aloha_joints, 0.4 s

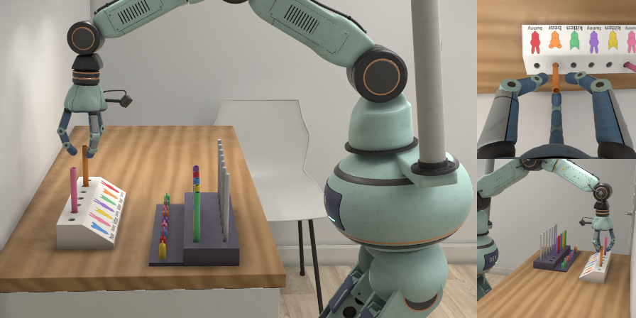R joints 3 44 66 3 60 -64, 625 -30 138, 4 3 -100, 51 86 5, 33, tips 0 -24 147, 21 12 147, -22 13 147. Torso joints 276. Base. Camera 429 1638 558, -9 -96 -26, -100 9 2
[0.061, 0.776, 1.152, 0.050, 1.039, -1.117, 0.23, 0.000, -0.024, 0.147, 0.021, 0.012, 0.147, -0.022, 0.013, 0.147, 0.276, 0.000, 0.000, 0.000]

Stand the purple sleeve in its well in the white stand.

[0.047, 0.681, 1.219, 0.046, 1.065, -1.101, 0.23, 0.000, -0.024, 0.147, 0.022, 0.013, 0.146, -0.022, 0.013, 0.146, 0.276, 0.000, 0.000, 0.000]
